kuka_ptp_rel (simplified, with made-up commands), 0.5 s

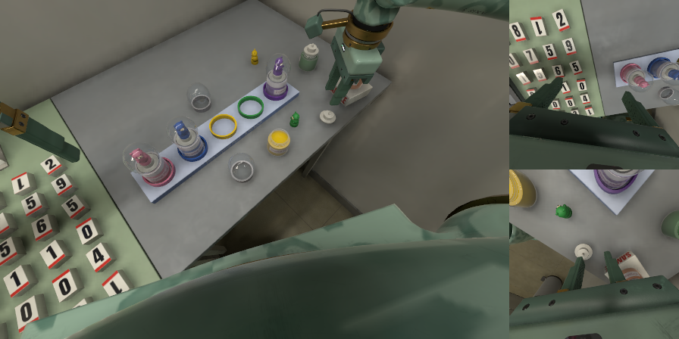R joints 111 65 -93 121 127 -109 14, 466 -290 865, 1 0 -100, 97 -22 1, 37. L joints 105 63 -63 134 161 -139 127, 388 254 963, 1 -1 -100, 1 -100 1, 110. Torso joints 185. Base. Camera 195 -17 1192, 38 -11 -92, -29 -96 0

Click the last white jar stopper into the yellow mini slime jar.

R: PTP_REL {A1 -1.34, A2 1.56, A3 0.00, A4 3.95, A5 -1.74, A6 0.99, A7 -0.98}
